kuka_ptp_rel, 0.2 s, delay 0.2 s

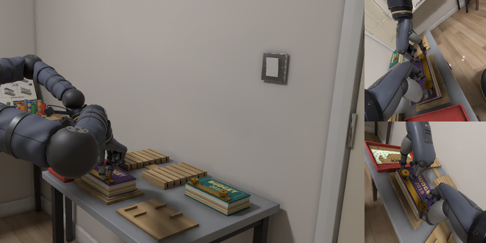R joints 74 53 -83 123 61 -58 32, 473 -111 75, 0 0 -100, 74 67 0, 12, tips 16 28 124, 15 65 125, 7 44 64, -10 43 57, -22 41 52. L joints 97 35 -109 113 83 -37 10, 453 6 76, 0 0 -100, -32 95 0, 12, tips 15 -28 124, 15 -64 125, 7 -45 63, -10 -43 57, -22 -42 51. Torso joints 607. Base. Camera 104 -1150 482, 50 84 -21, 86 -51 4

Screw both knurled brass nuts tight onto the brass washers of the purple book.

R: GRIP(19.8)
R: SET_thumb({thumb_x 0.0, thumb_y -1.7, thumb_z 0.0})
R: SET_index({index_x -0.1, index_y 1.6, index_z -0.1})
R: SET_middle({middle_x 0.0, middle_y -1.0, middle_z 4.9})
R: SET_ring({ring_x 0.0, ring_y -2.1, ring_z 3.3})
R: SET_little({little_x -0.3, little_y 0.0, little_z 2.9})
L: GRIP(21.1)
L: SET_thumb({thumb_x 0.0, thumb_y 3.6, thumb_z 0.0})
L: SET_index({index_x 0.0, index_y -3.7, index_z 0.0})
L: SET_middle({middle_x 0.0, middle_y 2.0, middle_z 3.9})
L: SET_ring({ring_x 0.1, ring_y 2.0, ring_z 2.9})
L: SET_little({little_x -0.4, little_y 1.0, little_z 1.0})
